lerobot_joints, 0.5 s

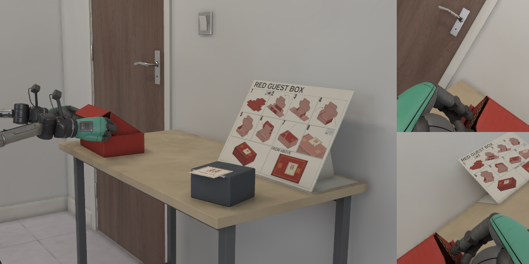R joints -3 30 -29 116 -53 -37 146, 510 -125 847, 74 58 -32, 65 -74 17, 5, tips 15 34 125, 26 57 128, 6 51 124, -10 43 56, -22 42 51. L joints 2 31 -37 115 -55 -42 150, 507 92 845, 73 -60 -31, -67 -73 -16, 6, tips 17 -37 126, 25 -63 128, 6 -53 124, -10 -43 55, -22 -42 51. Torso joints 240. Base. Camera -123 -1704 1146, 52 84 -18, 85 -52 1
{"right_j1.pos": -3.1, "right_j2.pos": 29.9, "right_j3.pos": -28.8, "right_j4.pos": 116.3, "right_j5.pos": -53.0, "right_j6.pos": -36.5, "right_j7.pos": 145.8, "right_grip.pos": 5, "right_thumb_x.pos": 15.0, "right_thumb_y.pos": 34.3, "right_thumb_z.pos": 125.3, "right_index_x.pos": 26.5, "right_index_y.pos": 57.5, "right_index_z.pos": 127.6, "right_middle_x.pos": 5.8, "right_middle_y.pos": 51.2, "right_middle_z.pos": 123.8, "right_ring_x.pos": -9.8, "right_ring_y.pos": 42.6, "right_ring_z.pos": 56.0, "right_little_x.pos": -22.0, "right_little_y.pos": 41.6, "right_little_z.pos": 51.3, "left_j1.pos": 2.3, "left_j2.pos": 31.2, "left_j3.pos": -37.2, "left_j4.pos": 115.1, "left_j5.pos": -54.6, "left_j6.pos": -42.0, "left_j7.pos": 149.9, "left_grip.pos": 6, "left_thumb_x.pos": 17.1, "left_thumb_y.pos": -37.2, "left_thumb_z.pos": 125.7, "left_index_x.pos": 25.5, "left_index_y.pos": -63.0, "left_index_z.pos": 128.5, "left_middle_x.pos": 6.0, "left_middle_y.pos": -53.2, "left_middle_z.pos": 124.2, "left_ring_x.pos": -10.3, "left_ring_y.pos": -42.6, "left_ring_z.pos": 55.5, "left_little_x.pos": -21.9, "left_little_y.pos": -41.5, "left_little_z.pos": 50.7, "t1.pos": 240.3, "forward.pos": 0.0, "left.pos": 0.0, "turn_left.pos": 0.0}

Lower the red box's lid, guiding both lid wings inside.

{"right_j1.pos": -2.5, "right_j2.pos": 30.3, "right_j3.pos": -29.4, "right_j4.pos": 116.2, "right_j5.pos": -51.8, "right_j6.pos": -36.2, "right_j7.pos": 144.8, "right_grip.pos": 0, "right_thumb_x.pos": 16.1, "right_thumb_y.pos": 51.3, "right_thumb_z.pos": 120.4, "right_index_x.pos": 20.5, "right_index_y.pos": 39.6, "right_index_z.pos": 121.7, "right_middle_x.pos": 5.7, "right_middle_y.pos": 49.7, "right_middle_z.pos": 122.6, "right_ring_x.pos": -9.9, "right_ring_y.pos": 42.4, "right_ring_z.pos": 56.1, "right_little_x.pos": -21.4, "right_little_y.pos": 40.8, "right_little_z.pos": 52.1, "left_j1.pos": 0.5, "left_j2.pos": 33.9, "left_j3.pos": -36.5, "left_j4.pos": 119.5, "left_j5.pos": -51.9, "left_j6.pos": -42.6, "left_j7.pos": 147.7, "left_grip.pos": 16, "left_thumb_x.pos": 16.2, "left_thumb_y.pos": -32.0, "left_thumb_z.pos": 125.3, "left_index_x.pos": 23.9, "left_index_y.pos": -68.8, "left_index_z.pos": 127.6, "left_middle_x.pos": 6.0, "left_middle_y.pos": -58.8, "left_middle_z.pos": 124.6, "left_ring_x.pos": -10.5, "left_ring_y.pos": -42.2, "left_ring_z.pos": 56.3, "left_little_x.pos": -21.4, "left_little_y.pos": -41.5, "left_little_z.pos": 50.7, "t1.pos": 240.2, "forward.pos": 0.1, "left.pos": -0.1, "turn_left.pos": 0.0}
